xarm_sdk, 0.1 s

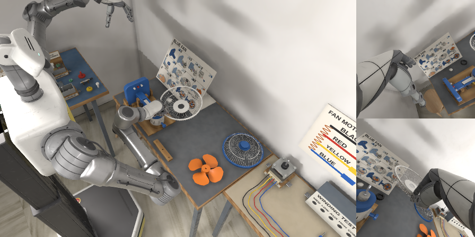R 512 -37 1043, 51 1 -86, 86 1 51, 0, tips 18 44 133, 18 55 135, 7 49 68, -11 47 60. L 529 385 1314, 0 0 -100, -100 0 0, 104, tips 9 10 133, 25 -112 135, 7 -113 135, -11 -113 131. Base. Camera 122 -718 1959, 36 52 -77, 83 -56 1
right.set_servo_cartesian([512.2, -36.8, 1043.2, 149.5, 0.1, 90.9])
right.set_gripper_position(0)
right.move_thumb(17.6, 44.1, 132.6)
right.move_index(18.4, 54.8, 135.3)
right.move_middle(7.0, 48.7, 67.6)
right.move_ring(-10.8, 46.8, 60.4)
left.set_servo_cartesian([529.3, 385.1, 1313.9, 179.8, -0.1, -90.0])
left.set_gripper_position(850)
left.move_thumb(8.8, 9.9, 133.1)
left.move_index(24.9, -112.5, 134.8)
left.move_middle(6.5, -112.6, 135.3)
left.move_ring(-11.4, -113.3, 131.3)
base.move(0.0, 0.0, 0.0)

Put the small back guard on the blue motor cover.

right.set_servo_cartesian([479.6, 17.7, 1036.4, 149.7, 0.2, 90.8])
right.move_thumb(22.5, 85.4, 107.0)
right.move_index(28.4, 8.8, 102.3)
right.move_middle(7.0, 48.3, 67.8)
right.move_ring(-10.7, 46.1, 60.7)
left.set_servo_cartesian([529.1, 385.1, 1314.0, 179.9, -0.1, -90.0])
base.move(0.0, -0.1, 0.0)
